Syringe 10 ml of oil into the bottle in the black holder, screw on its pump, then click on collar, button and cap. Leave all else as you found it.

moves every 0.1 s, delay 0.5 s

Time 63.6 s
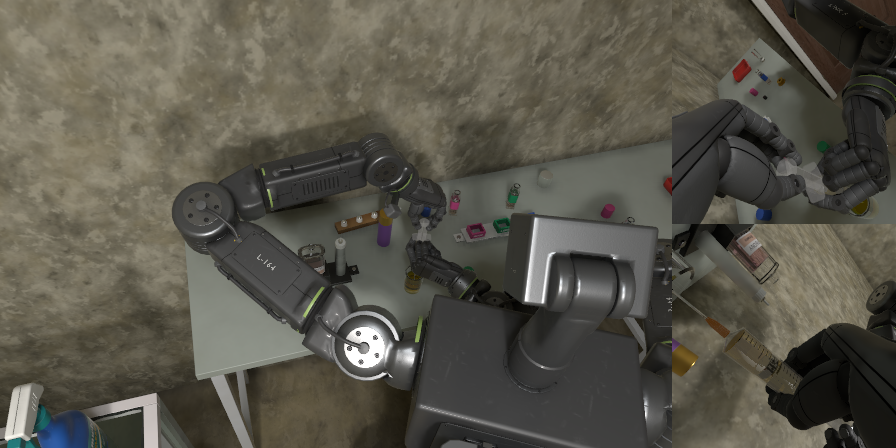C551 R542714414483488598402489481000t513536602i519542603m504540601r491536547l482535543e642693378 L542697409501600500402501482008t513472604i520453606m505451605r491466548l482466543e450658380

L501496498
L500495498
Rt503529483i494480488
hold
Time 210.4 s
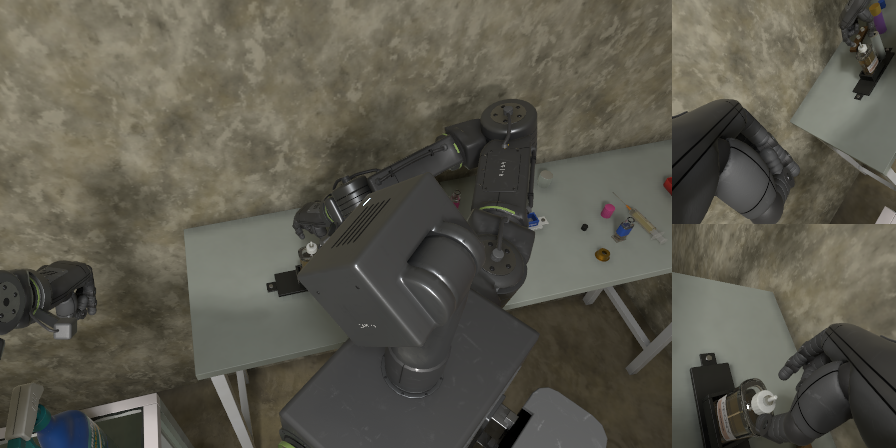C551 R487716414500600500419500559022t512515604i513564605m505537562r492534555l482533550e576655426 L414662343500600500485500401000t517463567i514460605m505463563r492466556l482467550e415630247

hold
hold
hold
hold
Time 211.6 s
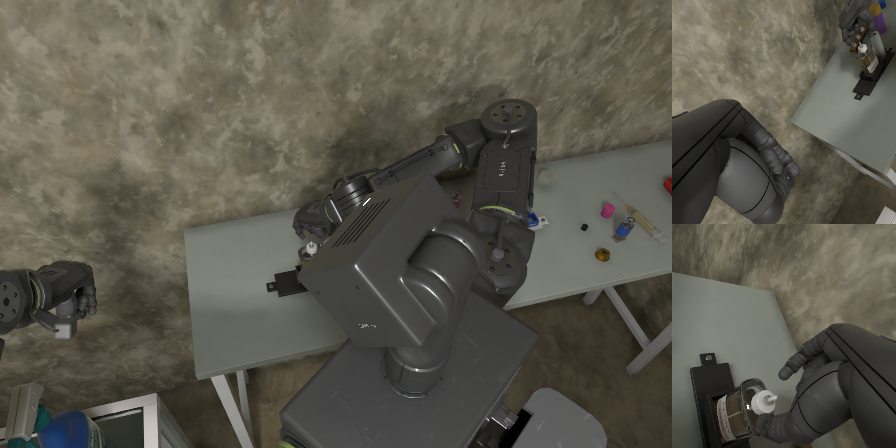C551 R487716414500600500419500559022t512515604i513564605m505537562r492534555l482533550e576655426 L414662343500600500485500401000t517463567i514460605m505463563r492466556l482467550e415630247

hold
hold
hold
hold
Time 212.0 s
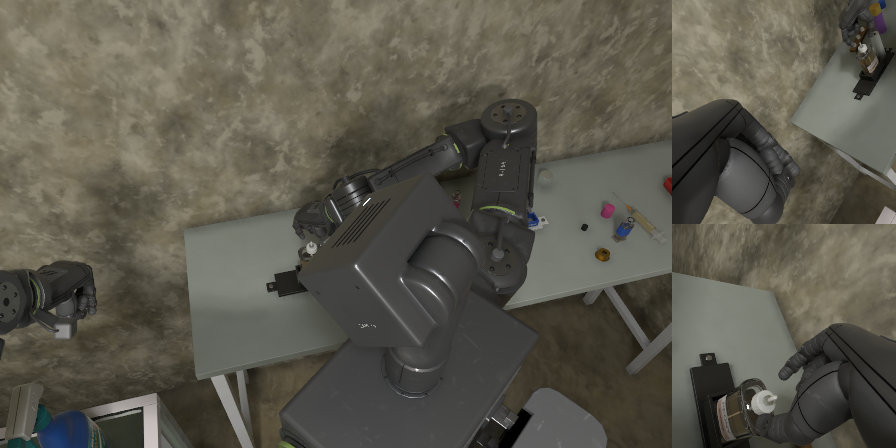C551 R487716414500600500419500559022t512515604i513564605m505537562r492534555l482533550e576655426 L414662343500600500485500401000t517463567i514460605m505463563r492466556l482467550e415630247

hold
hold
hold
hold
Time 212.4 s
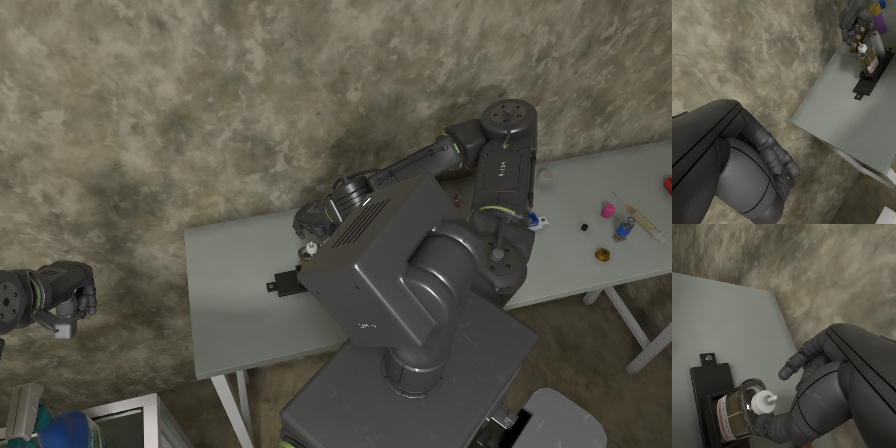C551 R487716414500600500419500559022t512515604i513564605m505537562r492534555l482533550e576655426 L414662343500600500485500401000t517463567i514460605m505463563r492466556l482467550e415630247

hold
hold
hold
hold
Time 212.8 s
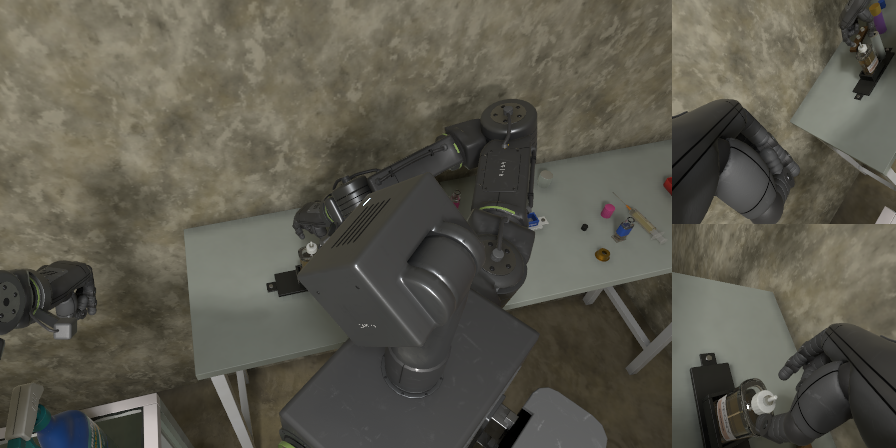C551 R487716414500600500419500559022t512515604i513564605m505537562r492534555l482533550e576655426 L414662343500600500485500401000t517463567i514460605m505463563r492466556l482467550e415630247

hold
hold
hold
hold
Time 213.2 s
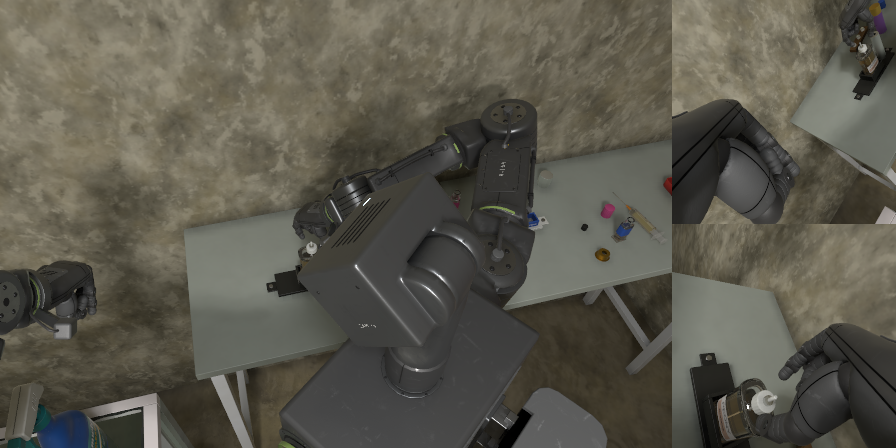C551 R487716414500600500419500559022t512515604i513564605m505537562r492534555l482533550e576655426 L414662343500600500485500401000t517463567i514460605m505463563r492466556l482467550e415630247

hold
hold
hold
hold
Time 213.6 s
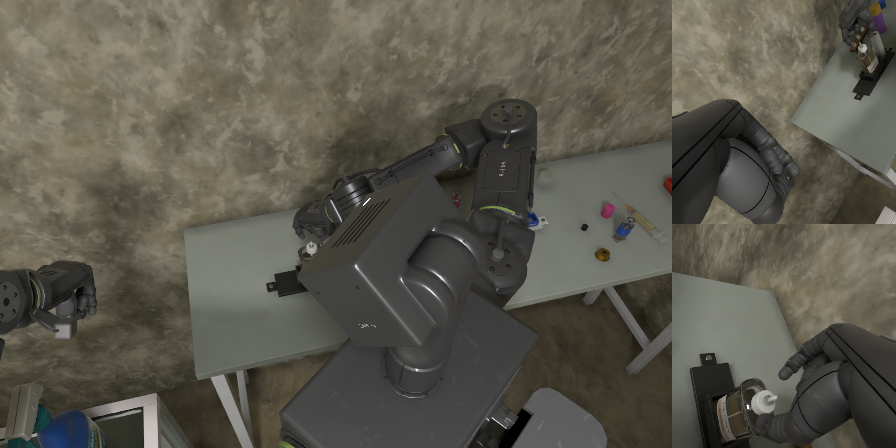C551 R487716414500600500419500559022t512515604i513564605m505537562r492534555l482533550e576655426 L414662343500600500485500401000t517463567i514460605m505463563r492466556l482467550e415630247

hold
hold
hold
hold
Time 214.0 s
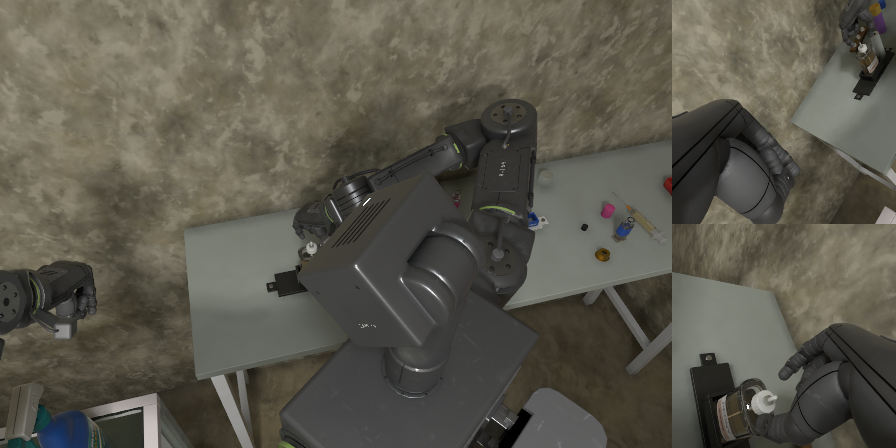C551 R487716414500600500419500559022t512515604i513564605m505537562r492534555l482533550e576655426 L414662343500600500485500401000t517463567i514460605m505463563r492466556l482467550e415630247

hold
R501495499
R501491499
R501491499
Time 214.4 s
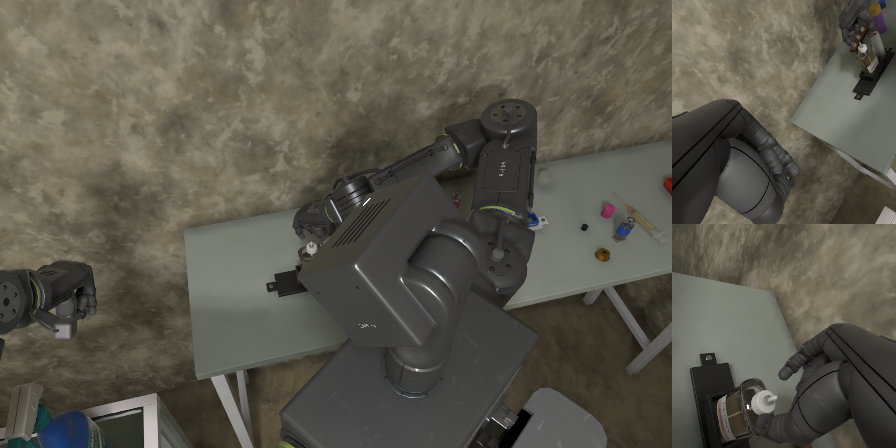C551 R487716414500600500419500559022t512515604i513564605m505537562r492534555l482533550e576655426 L414662343500600500485500401000t517463567i514460605m505463563r492466556l482467550e415630247

hold
hold
R501499500
hold
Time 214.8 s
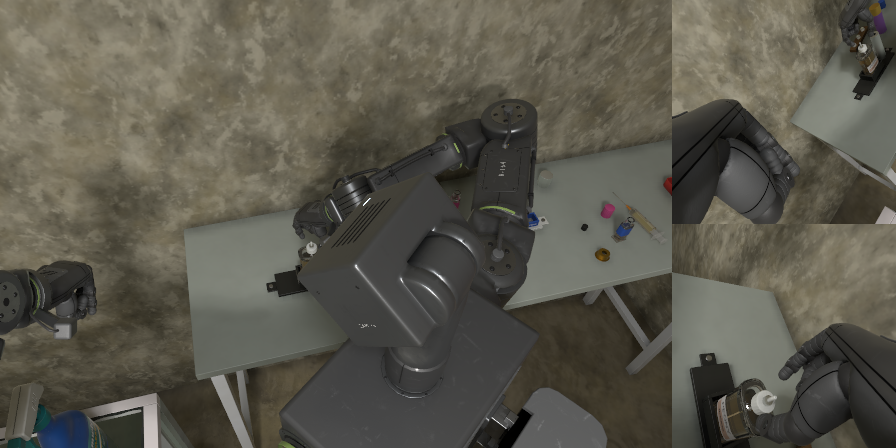C551 R487715414500600500419500559022t512515604i513564605m505537562r492534555l482533550e576655426 L414662343500600500485500401000t517463567i514460605m505463563r492466556l482467550e415630247

hold
hold
hold
hold
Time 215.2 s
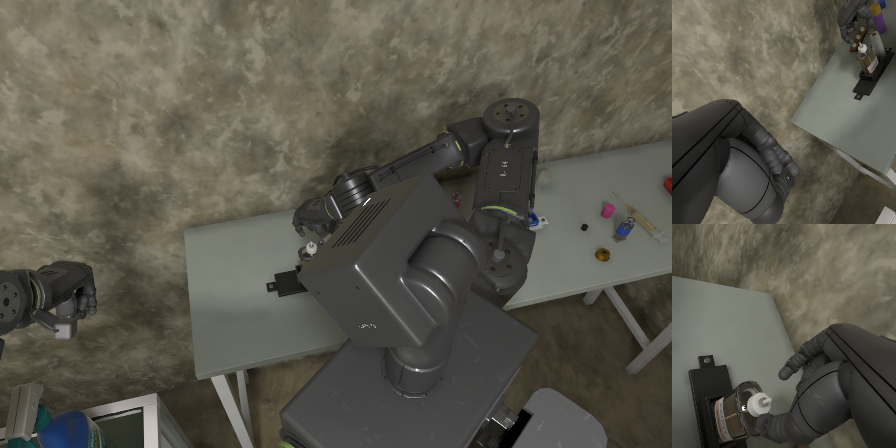C551 R487713414500600500419500559022t512515604i513564605m505537562r492534555l482533550e576654426 L414662343500600500485500401000t517463567i514460605m505463563r492466556l482467550e415630247

hold
hold
B500499498
B499496490
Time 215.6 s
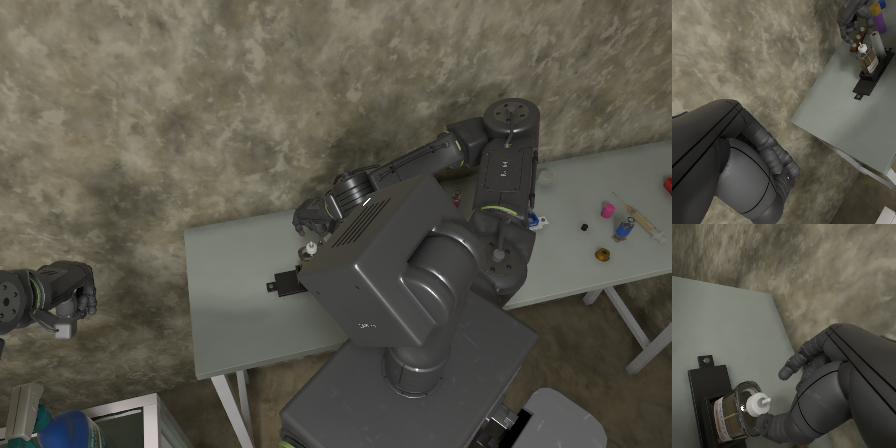C551 R487713414500600500419500559022t512515604i513564605m505537562r492534555l482533550e577654426 L414662343500600500485500401000t517463567i514460605m505463563r492466556l482467550e415630247

B497492479
B495488467
B493485457
B491481447
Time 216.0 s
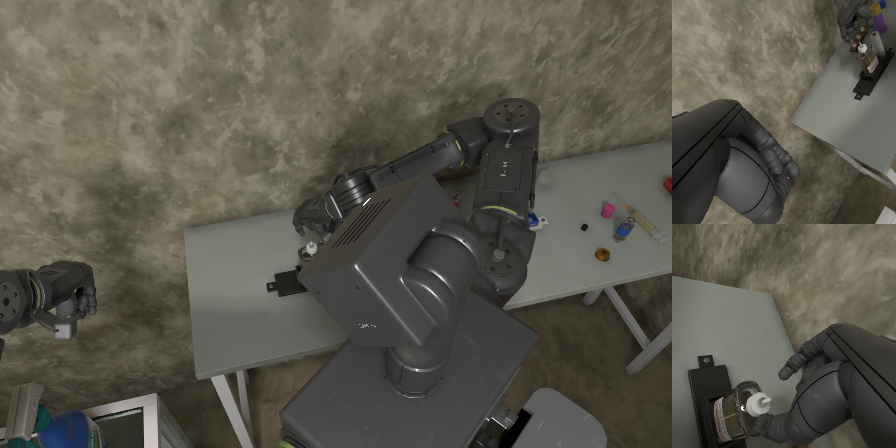C551 R487713414500600500419500559022t512515604i513564605m505537562r492534555l482533550e577654426 L414662343500600500485500401000t517463567i514460605m505463563r492466556l482467550e415630247

B489478438
B488475431
B487473425
B487471420
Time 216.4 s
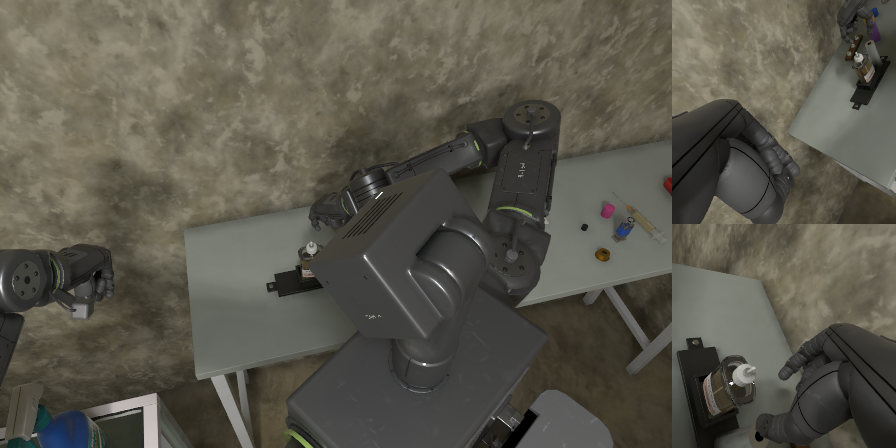C551 R498713418500600500423500564022t512515604i513564605m505537562r492534555l482533550e586654424 L419662352500600501478501402000t517463567i514460605m505463563r492466556l482467550e415630254

B486470417
B486470416
B485470416
B486471417
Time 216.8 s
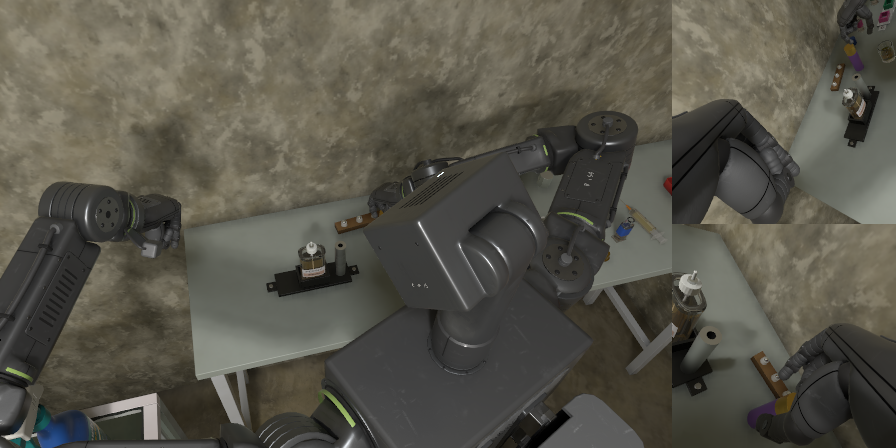C551 R529713426500600500436500577022t512515604i513564605m505537562r492534555l482533550e614654417 L440662375500600500461500408000t517463567i514460605m505463563r492466556l482467550e418630278

B486472421
B487474426
B489476433
B491479440
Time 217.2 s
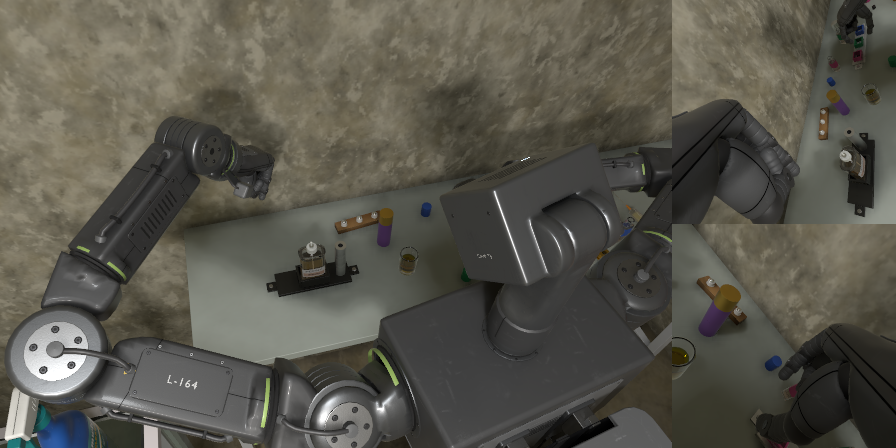C551 R571713428500600500456500590022t512515604i513564605m505537562r492534555l482533550e651654399 L473662399500600500441500420000t517463567i514460605m505463563r492466556l482467550e428630309

B492482450
B493485459
B495489470
B497493481
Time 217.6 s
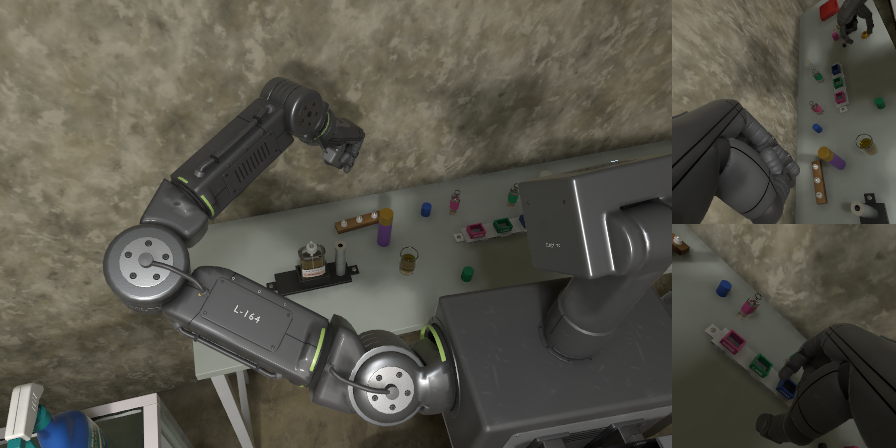C551 R610713420499600500477500597022t512515604i513564605m505537562r492534555l482533550e682654373 L508661413500600500424500435000t517463567i514460605m505463563r492466556l482467550e444630337

hold
hold
hold
hold
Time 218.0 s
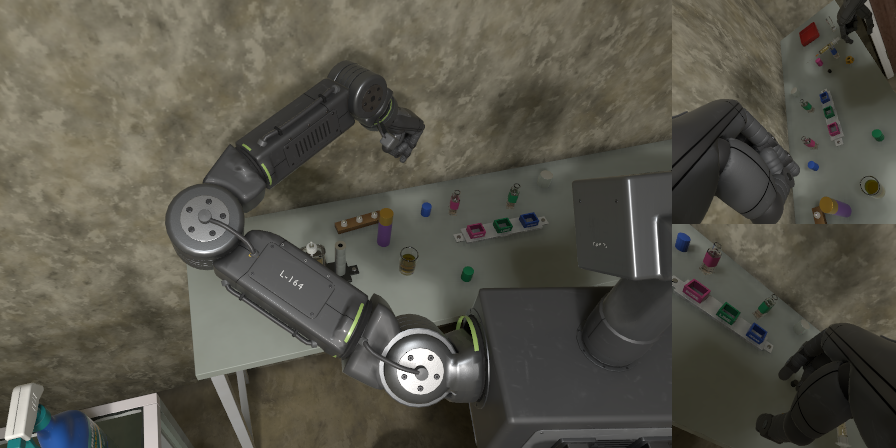C551 R632713411499600500490500600022t512515604i513564605m505537562r492534555l482533550e699654353 L531661419500600500416500446000t517463567i514460605m505463563r492466556l482467550e458630353

hold
hold
hold
hold
